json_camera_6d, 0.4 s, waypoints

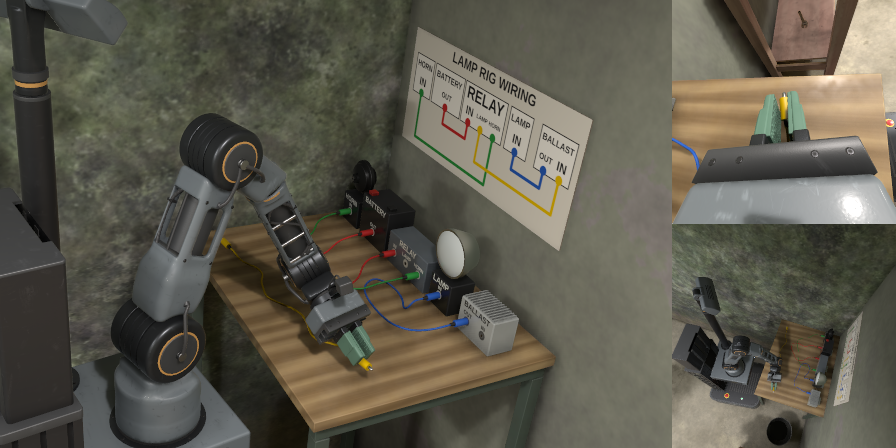R 44 224 1493, 52 79 -31, -78 30 -55, 12. Base. Camera 951, 10 -88 -47
{"arm": {"position": [0.044, 0.224, 1.493], "rotation": [0.345, -0.532, -0.773, -0.779, 0.296, -0.552], "gripper": 0.012}, "base": [0.000, 0.000, 0.000]}

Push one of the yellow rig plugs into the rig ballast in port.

{"arm": {"position": [0.083, 0.201, 1.505], "rotation": [0.430, -0.624, -0.652, -0.466, 0.465, -0.753], "gripper": 0.000}, "base": [0.000, 0.000, 0.000]}
